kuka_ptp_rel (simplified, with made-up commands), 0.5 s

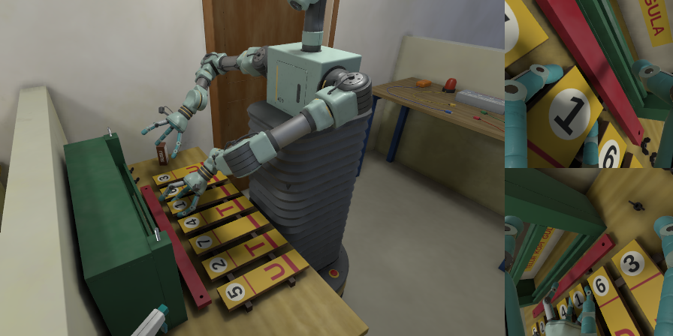R joints 40 78 -68 131 24 -53 -92, 487 -338 190, 81 14 -57, -56 -9 -82, 142, tips 0 -82 147, 71 41 147, -71 41 147. L joints 68 -8 -121 85 47 -102 -28, 528 -104 51, 82 -1 -57, 57 -2 82, 86, tips 0 59 147, 38 -18 149, -47 -23 147. Torso joints 333. Base. Camera 729 764 764, -44 -71 -55, -85 53 0

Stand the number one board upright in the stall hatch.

R: PTP_REL {A1 -0.09, A2 -0.04, A3 -0.02, A4 -0.06, A5 -0.17, A6 0.05, A7 0.06}
L: PTP_REL {A1 9.53, A2 3.04, A3 9.83, A4 15.07, A5 16.80, A6 -12.88, A7 1.62}
L: GRIP(70.3)
